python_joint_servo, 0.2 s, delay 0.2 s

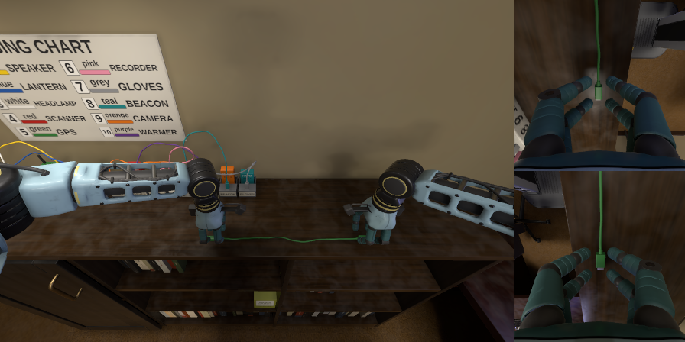R joints 87 67 -103 108 84 -76 41, 444 -309 42, 0 -1 -100, 100 1 0, 22, tips 19 -19 131, 19 19 131, -19 19 131, -19 -19 131. L joints 91 36 -108 104 87 -74 68, 445 119 40, -1 1 -100, -100 0 1, 18, tips 19 17 131, 19 -18 131, -19 -17 131, -19 17 131. Torso joints 866. Base. Head 0 43. Camera 137 -2 572, 73 0 -68, 0 -100 0
right.servo_j([1.518, 1.173, -1.791, 1.877, 1.459, -1.327, 0.713])
right.gripper.move(0.022)
right.move_thumb(0.019, -0.019, 0.131)
right.move_index(0.019, 0.019, 0.131)
right.move_middle(-0.019, 0.019, 0.131)
right.move_ring(-0.019, -0.019, 0.131)
left.servo_j([1.588, 0.636, -1.877, 1.812, 1.513, -1.288, 1.179])
left.gripper.move(0.018)
left.move_thumb(0.019, 0.017, 0.131)
left.move_index(0.019, -0.018, 0.131)
left.move_middle(-0.019, -0.017, 0.131)
left.move_ring(-0.019, 0.017, 0.131)
torso.move(0.866)
base.move(0.000, 0.000, 0.000)
head.move(0.001, 0.750)

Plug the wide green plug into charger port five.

right.servo_j([1.461, 1.119, -1.806, 1.849, 1.418, -1.266, 0.753])
right.gripper.move(0.023)
right.move_ring(-0.019, -0.020, 0.131)
left.servo_j([1.531, 0.593, -1.894, 1.772, 1.460, -1.236, 1.199])
head.move(0.002, 0.750)
